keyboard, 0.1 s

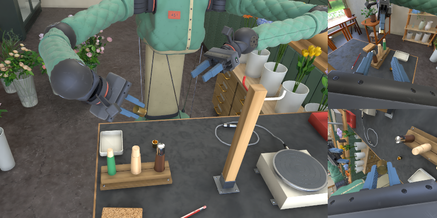R -48 444 566, 64 66 39, -42 72 -55, 24. L 141 412 715, -74 35 -58, -52 27 81, 46. Camera 696, 4 61 79, 100 -6 0

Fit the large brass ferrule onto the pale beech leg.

R> d1 f5 s4 k2 j4 x24
